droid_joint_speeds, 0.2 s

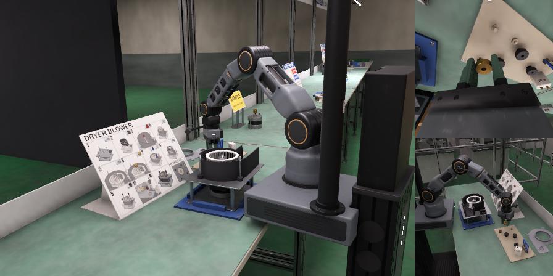R joints 18 44 89 0 47 -67, 548 -158 82, 0 0 -100, 75 -66 0, 29. Torso joints 529. Base. Camera -334 1054 550, 58 -77 -26, -81 -59 -3

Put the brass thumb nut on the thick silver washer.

[-0.06, -0.58, 0.27, 0.03, 0.31, -0.52, 1.00, 0.000, 0.000, 0.000, 0.00]
